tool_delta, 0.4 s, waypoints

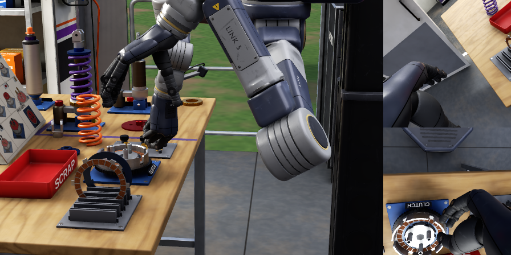R -110 477 1522, -59 59 55, 34 80 -49, 14, tips 15 32 125, 23 61 125, 6 61 125, -10 40 66, -21 39 60. L -86 275 1088, 0 100 0, 99 0 -15, 96, tips 15 12 123, 21 -106 124, 4 -106 125, -13 -107 122, -28 -104 102. Base. Camera 603, 0 29 96, 100 1 0

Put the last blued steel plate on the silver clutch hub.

R448478455466517536500t500499500i500500500m500500500r500500500l500500500 L500500500500500500500 B500500500
